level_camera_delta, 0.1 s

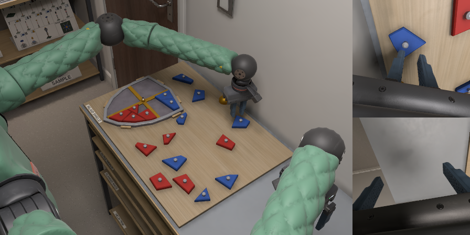R 287 813 522, 0 100 0, -59 0 81, 110. L 216 1016 1060, -1 100 0, -95 -1 -32, 25. Base. Camera 1084, -1 70 71, 100 1 0

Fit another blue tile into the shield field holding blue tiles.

R500500500500500500500 L516508495500499499500 B500500500
